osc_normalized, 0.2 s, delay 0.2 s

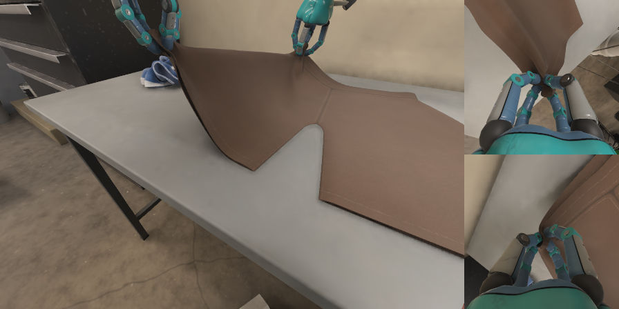R 565 -500 888, 28 -13 -95, -44 86 -25, 3, tips 0 -2 123, 13 0 122, 0 14 121, -8 0 124. L 453 -91 943, -18 -9 -98, -86 -46 20, 2, tips 0 10 122, 11 0 121, 0 -6 123, -10 0 123. Base. Head -29 40. Camera 152 -41 978, 67 -37 -64, -48 -88 0

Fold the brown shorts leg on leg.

[-0.061, -0.030, 0.069, -0.051, -0.096, 0.001, 1.00, 0.000, 0.000, 0.000, 0.000, 0.000, 0.000, 0.000, 0.000, 0.000, 0.000, 0.000, 0.000, -0.104, -0.058, 0.126, -0.024, 0.053, 0.001, 1.00, 0.000, 0.000, 0.000, 0.000, 0.000, 0.000, 0.000, 0.000, 0.000, 0.000, 0.000, 0.000, 0.000, 0.000, 0.000, 0.000, 0.000]
